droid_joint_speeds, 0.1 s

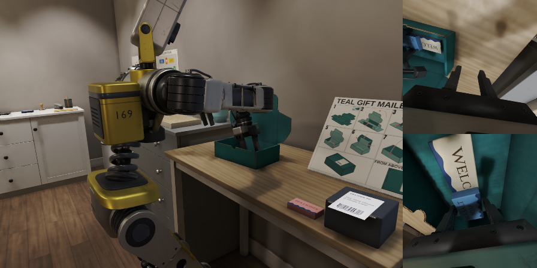R joints 82 -6 -99 59 -102 96 -30, 481 12 37, 4 -32 -95, 99 11 0, 61. L joints 111 66 -113 119 -92 69 -121, 428 254 140, 25 -11 -96, -8 99 -13, 40. Torso joints 358. Base. Camera -278 -805 386, 52 83 -23, 84 -54 -4

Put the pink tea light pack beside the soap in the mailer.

[0.39, 0.11, 0.22, 0.30, 0.23, 0.36, 0.07, 0.40, 0.01, 0.01, 0.00, 0.02, -0.01, 0.00, 0.01, 0.64, 0.001, 0.000, 0.000, 0.00]
